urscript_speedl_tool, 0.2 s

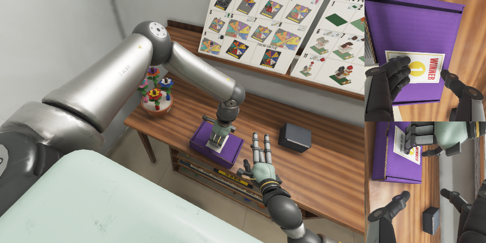R 274 576 245, 1 47 88, 18 -87 46, 60, tips 0 -40 145, 23 102 129, 0 38 147, -23 101 131. L 185 649 380, 8 99 11, 53 -14 84, 58, tips 0 39 145, 23 -37 146, 0 -37 146, -23 -38 146. Base. Camera 1500, 0 81 58, 100 0 0

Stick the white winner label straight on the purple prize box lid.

speedl(in_tool([-0.002, 0.000, 0.003, 0.00, 0.00, 0.00]), a=5) # right
rq_move(134) # right
set_thumb([0.000, 0.000, 0.000]) # right
set_index([0.000, 0.000, 0.000]) # right
set_middle([0.000, 0.000, 0.000]) # right
set_ring([0.000, 0.000, 0.000]) # right
speedl(in_tool([-0.001, -0.029, -0.055, 0.00, 0.00, 0.00]), a=5) # left
rq_move(134) # left
set_thumb([0.000, 0.000, 0.000]) # left
set_index([0.000, 0.000, 0.000]) # left
set_middle([0.000, 0.000, 0.000]) # left
set_ring([0.000, 0.000, 0.000]) # left
set_base([0.000, 0.000, 0.00])
